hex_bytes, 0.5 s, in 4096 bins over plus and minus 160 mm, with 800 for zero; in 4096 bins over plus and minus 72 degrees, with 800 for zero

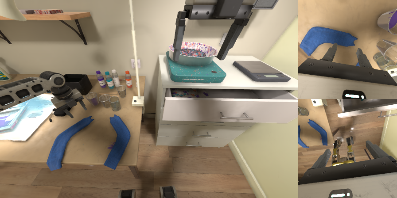R 130 95 261, 0 100 0, 100 0 7, 110. L -393 433 347, 0 100 0, 65 0 76, 61. Base. Camera 1275, 0 70 72, 100 0 0

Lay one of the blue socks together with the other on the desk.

80080080080080080000083183CB717F58037E1AF8800800800
